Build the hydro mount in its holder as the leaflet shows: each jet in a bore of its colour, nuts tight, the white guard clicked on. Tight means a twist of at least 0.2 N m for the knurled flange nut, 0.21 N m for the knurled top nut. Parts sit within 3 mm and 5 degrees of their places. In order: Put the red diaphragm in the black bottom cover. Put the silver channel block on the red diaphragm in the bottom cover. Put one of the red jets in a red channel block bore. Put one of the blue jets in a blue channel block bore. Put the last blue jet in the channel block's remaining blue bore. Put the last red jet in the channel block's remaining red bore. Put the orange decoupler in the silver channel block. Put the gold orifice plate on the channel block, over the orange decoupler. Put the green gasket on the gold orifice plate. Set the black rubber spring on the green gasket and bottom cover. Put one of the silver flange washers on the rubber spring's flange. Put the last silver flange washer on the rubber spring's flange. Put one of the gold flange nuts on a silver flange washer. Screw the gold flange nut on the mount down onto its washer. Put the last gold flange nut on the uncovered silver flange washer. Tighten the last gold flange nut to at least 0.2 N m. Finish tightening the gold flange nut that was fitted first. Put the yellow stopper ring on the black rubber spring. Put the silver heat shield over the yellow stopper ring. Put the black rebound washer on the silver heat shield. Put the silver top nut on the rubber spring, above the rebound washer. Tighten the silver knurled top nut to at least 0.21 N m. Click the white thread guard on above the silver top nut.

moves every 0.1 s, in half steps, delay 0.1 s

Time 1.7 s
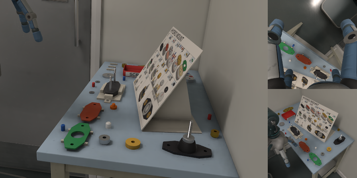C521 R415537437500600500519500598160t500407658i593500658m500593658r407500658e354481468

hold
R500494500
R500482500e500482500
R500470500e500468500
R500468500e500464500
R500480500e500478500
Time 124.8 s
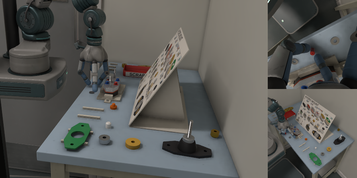C521 R464599517500600500598500519015t500483657i624500638m500517657r376500638e420478528

Rt500504500m500495500
Rm500495500
Rt500504500m500495500
Rt500501499m500496498
Rt500504497i498500502m500491494r502500502
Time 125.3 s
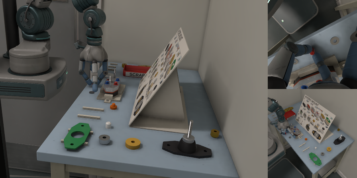C521 R464599517500600500598500519009t500486658i624500638m500513659r376500638e420478528

Rt500507495i494500506m500487491r506500506
Ri493500506m500488493r507500506
Rt500508496i492500506r508500506
R500498500i493500506r507500506
R500486500t500507497i493500505r507500505
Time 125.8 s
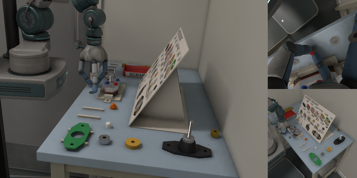C521 R464599517500600500598500519007t500486656i615500646m500512657r385500646e420478528

R501474499i493500505r507500505
R506462497499506499500
R510458496500514500500i494500504r506500504
R513464496500524500500
R517474495500530500500
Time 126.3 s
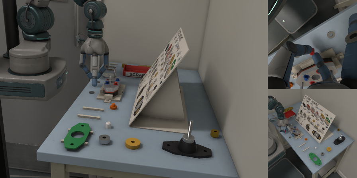C521 R465591516500600500599500512007t500486656i607500651m500512657r393500651e414476530

R521480493500532500500
R521482493501534501500
R520482492501536501500
R521482490500536500500
R520482492500536500500
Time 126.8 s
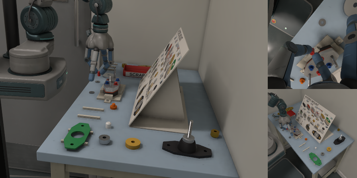C521 R471585514500600500598500478007t500486656i605500653m500512657r395500653e416476531

R521482493500536500500
R521482493500534500500
R523482492500534500500
R521480493500534500500
R520482492500536500500
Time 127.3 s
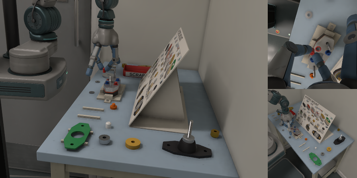C521 R477580512500600500586500448007t500486656i605500653m500512657r395500653e419476531

R520482492500534500500
R518484493500532500500
R514486494500524500500
R510490496500518500500
R506496497500510500500
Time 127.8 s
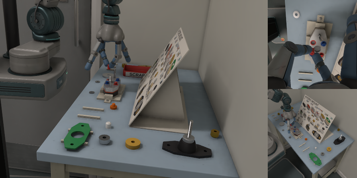C521 R481576511500600500569500428007t500486656i605500653m500512657r395500653e421476531

hold
hold
hold
R500520500
R499540501501500499500
R499548501
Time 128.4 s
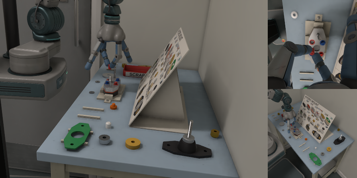C521 R481579511500600500568500427007t500486656i605500653m500512657r395500653e423476530

R499542501
R499532501
R500522500
R501516499
R500516500
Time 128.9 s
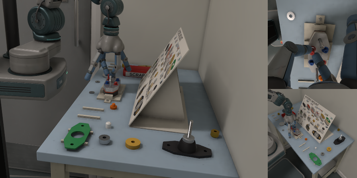C521 R481588511500600500568500427007t500486656i605500653m500512657r395500653e428477528

R500510500
hold
hold
R500500500
Rt500506497m500492496
